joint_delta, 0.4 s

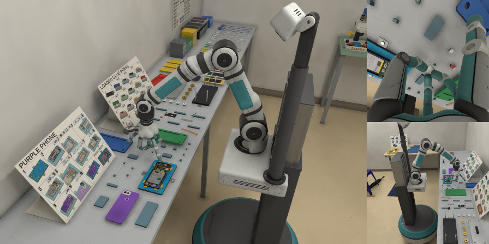R joints -11 19 113 0 48 121, 531 87 55, 0 -1 -100, -35 -94 0, 13, tips 0 -15 133, 104 -33 137, 8 12 132, -9 12 132, -102 -33 138. Torso joints 521. Base. Camera 33 1184 1033, 23 -79 -57, -96 -29 1

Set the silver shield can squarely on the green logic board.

R400449587514476449498t500501499i502499498m500500501r501498499l496499496 B500500500
